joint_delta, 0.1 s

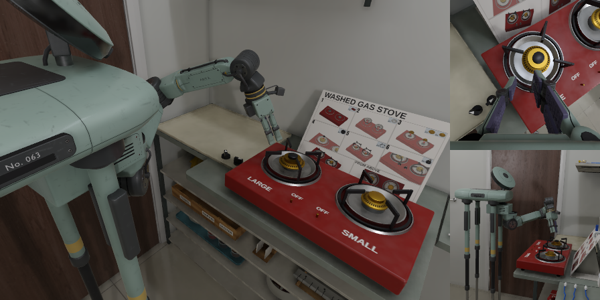R joints -36 102 59 115 -102 -90 137, 635 -228 1036, 25 -34 -91, -68 -73 9, 32. Torso joints 603. Base. Camera -103 -522 1459, 71 46 -53, 55 -83 3

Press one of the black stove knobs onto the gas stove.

R465500510484480477400500 B500500500
